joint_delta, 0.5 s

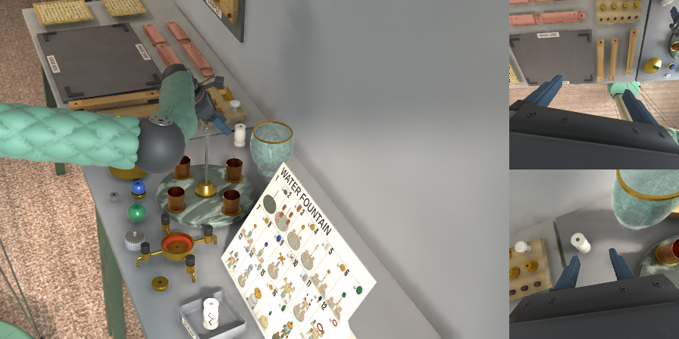R joints 80 1 -102 87 -141 73 -90, 797 296 94, 63 10 -77, 16 -99 0, 54. L joints -30 87 58 115 100 -116 25, 518 636 477, 0 0 -100, 0 -100 0, 110. Torso joints 719. Base. Camera 630 -1426 1185, 12 80 -58, 99 -11 5

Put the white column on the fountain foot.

R493449515382518458443500 L500500500502500500502500 T501
